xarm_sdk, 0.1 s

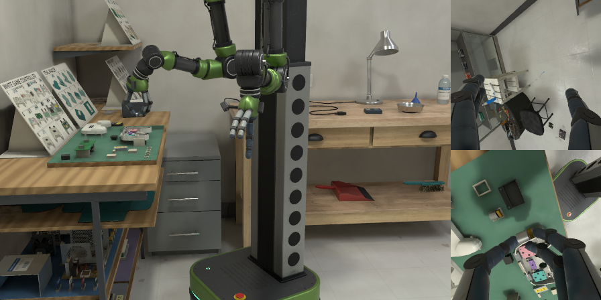R 384 -268 109, 0 -1 -100, -73 68 -1, 16, tips 0 -20 144, 12 19 146, -12 6 146. L 346 470 130, 43 40 -81, -60 -54 -59, 126, tips 0 75 145, 12 -74 147, -12 -74 147. Base. Camera 1059 1621 474, -48 -84 -26, -87 50 -1
right.set_servo_cartesian([384.3, -267.8, 108.6, -179.5, -0.3, -133.1])
right.set_gripper_position(105)
right.move_thumb(0.0, -20.1, 144.5)
right.move_index(11.5, 19.2, 146.3)
right.move_middle(-11.5, 5.8, 145.6)
left.set_servo_cartesian([345.5, 470.5, 130.5, -143.9, 0.6, -47.8])
left.set_gripper_position(850)
left.move_thumb(0.0, 75.2, 145.4)
left.move_index(11.5, -74.1, 146.5)
left.move_middle(-11.5, -74.1, 146.5)
base.move(0.0, 0.0, 0.0)

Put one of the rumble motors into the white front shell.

right.set_servo_cartesian([382.1, -213.3, 91.2, -180.0, 0.1, -133.1])
right.set_gripper_position(92)
right.move_thumb(0.0, -19.4, 144.2)
right.move_index(11.5, 17.9, 145.8)
right.move_middle(-11.5, 6.3, 145.8)
left.set_servo_cartesian([345.7, 470.4, 130.5, -143.9, 0.6, -47.8])
base.move(0.0, 0.2, 0.0)
